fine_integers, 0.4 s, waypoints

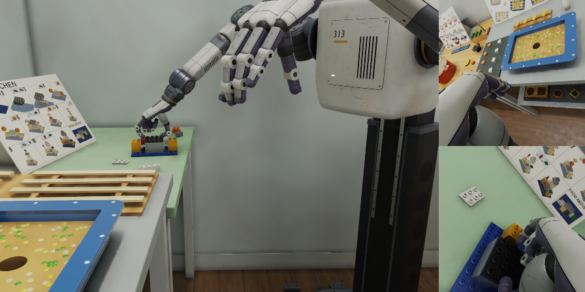R 355 -642 812, 0 0 -100, 88 -47 0, 32, tips 17 18 108, 15 86 112, 6 43 74, -10 40 66, -21 39 59. L 593 199 1085, 0 0 -100, -100 0 0, 96, tips 15 12 123, 21 -106 124, 4 -106 125, -13 -107 122, -28 -104 102. Base. Camera 941 592 1150, -55 -79 -26, -82 58 -1
35504,-64156,81227,26912,16179,1,3192,1748,1775,10821,1457,8585,11195,624,4348,7446,-1002,4027,6589,-2094,3907,5944,59288,19851,108489,22196,-22207,-14,9600,1501,1197,12309,2112,-10565,12424,396,-10618,12530,-1256,-10691,12154,-2814,-10437,10222,0,0,0

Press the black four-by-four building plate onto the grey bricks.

35792,-63748,83727,26933,16182,-83,38,1787,3983,9982,1834,5828,10199,624,4348,7146,-1003,4027,6289,-2094,3907,5644,59256,19908,108592,22200,-22207,-2,9600,1501,1197,12309,2112,-10565,12424,396,-10618,12530,-1256,-10691,12154,-2814,-10437,10222,-3,1,-5
